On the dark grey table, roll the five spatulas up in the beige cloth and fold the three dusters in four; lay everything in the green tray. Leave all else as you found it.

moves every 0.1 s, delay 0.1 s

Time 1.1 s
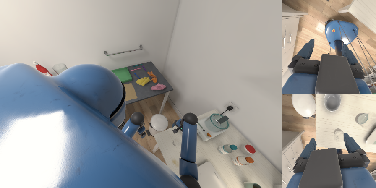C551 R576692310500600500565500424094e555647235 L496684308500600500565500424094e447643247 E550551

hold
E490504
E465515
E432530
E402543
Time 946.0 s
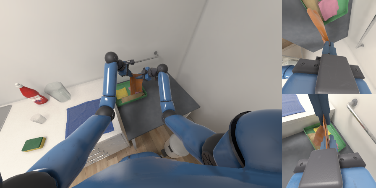C552 R492633399424558530505459591010e545635311 L482625397539585536505459591004e453618308 E490552

R505501500499504490500
R504503501499504491500
R503504501500504491500
R503503501500504490500
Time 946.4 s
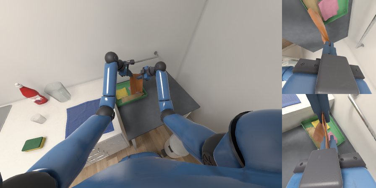C552 R494634400436569534505460591010e543634312 L482625397539585536505459591004e453618308 E490552

R503503502500505490500
R503504502499504491500
R503506502499504491500
R502508503500504491500 L500500500
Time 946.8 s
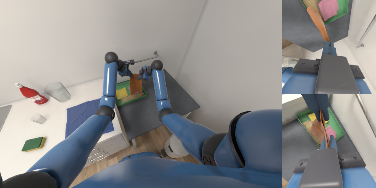C552 R496636401449577537505460591010e540633312 L482625397539585536505459591004e453618308 E490552

R502509504500504492500
R502508504500503493500
R501508503500503493500
R500508503500502495500
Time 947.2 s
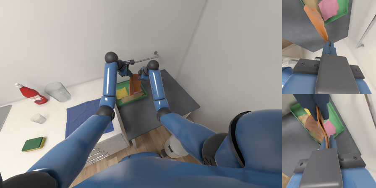C552 R497640402460583539505459591010e537632313 L482625397539585536505459591004e453618308 E490552

R498508503500501498500
R497508503
R497508503500500499500
R498506503
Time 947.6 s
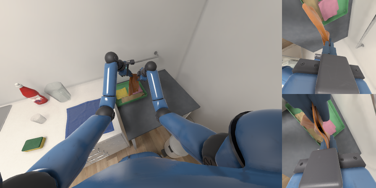C552 R496643404464584540505459591010e536632313 L482625397539585536505459591004e453618308 E490552

R499504502
R500502501500501500500
R500500500
hold
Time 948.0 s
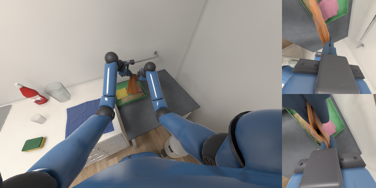C552 R495645405465585540505459591010e536632313 L482625397539585536505459591004e453618308 E490552

hold
hold
hold
hold
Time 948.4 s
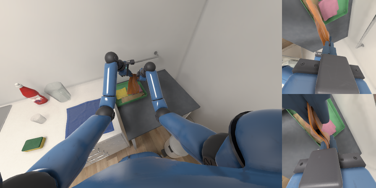C552 R495645405465585540505459591010e535632313 L482625397539585536505459591004e453618308 E490552

hold
hold
hold
hold
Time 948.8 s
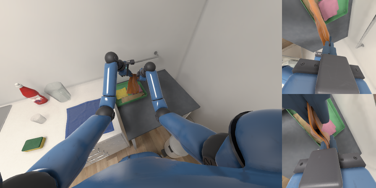C552 R495645405465585540505459591010e535632313 L482625397539585536505459591004e453618308 E490552

hold
hold
hold
hold
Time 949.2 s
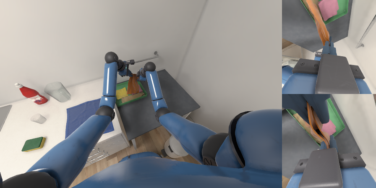C552 R495645405465585540505459591010e535632313 L482625397539585536505459591004e453618308 E490552

hold
hold
hold
hold
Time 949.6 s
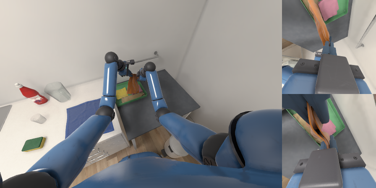C552 R495645405465585540505459591010e535632313 L482625397539585536505459591004e453618308 E490552

hold
hold
hold
hold
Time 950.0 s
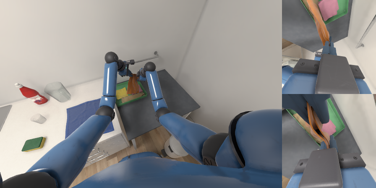C552 R495645405465585540505459591010e535632313 L482625397539585536505459591004e453618308 E490552

hold
R501498499
R501496498
R502494497
R503492496
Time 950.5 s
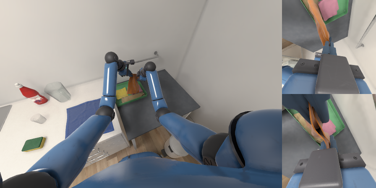C552 R496644404465585540505459591010e536632313 L482625397539585536505459591004e453618308 E490552

R503491495
R503491495
R503491496
R503491496
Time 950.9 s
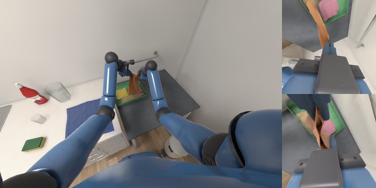C552 R497640402465585540505459591010e536632313 L482625397539585536505459591004e453618308 E490552

R503491496
R503492496
R502491496
R502491496
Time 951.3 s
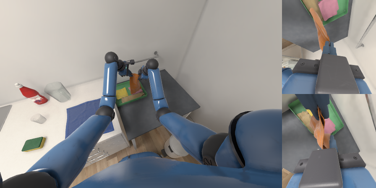C552 R498637401465585540505459591010e536632313 L482625397539585536505459591004e453618308 E490552

R502493497
R502495497
R501497498
hold
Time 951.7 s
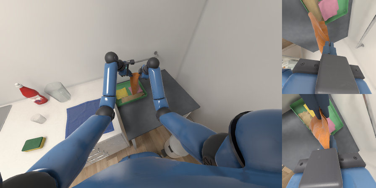C552 R499634399465585540505459591010e536631313 L482625397539585536505459591004e453618308 E490552

hold
hold
hold
hold
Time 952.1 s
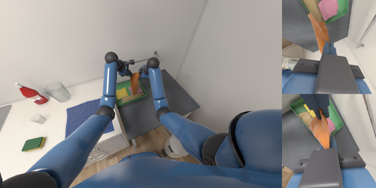C552 R499634399465585540505459591010e536631313 L482625397539585536505459591004e453618308 E490552

hold
hold
hold
hold
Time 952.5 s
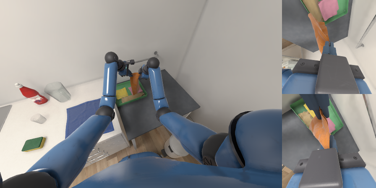C552 R499634399465585540505459591010e536631313 L482625397539585536505459591004e453618308 E490552

hold
hold
hold
hold
hold
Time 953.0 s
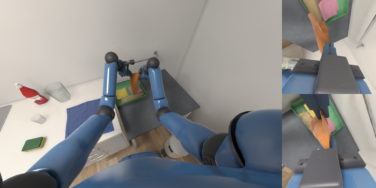C552 R499634399465585540505459591010e536631313 L482625397539585536505459591004e453618308 E490552

hold
hold
R500499500500500500513
hold
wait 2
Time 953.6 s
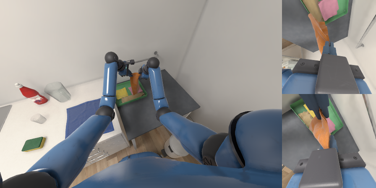C552 R499634399465585540505459591018e536631313 L482625397539585536505459591004e453618308 E490552

hold
hold
hold
R501498499
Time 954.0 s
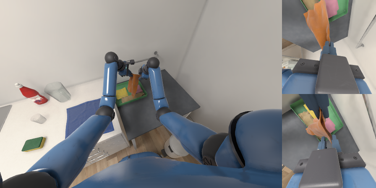C552 R499634399465585540505459591023e536631313 L482625397539585536505459591004e453618308 E490552

R502497498
R502495497
R502495497
R503494497
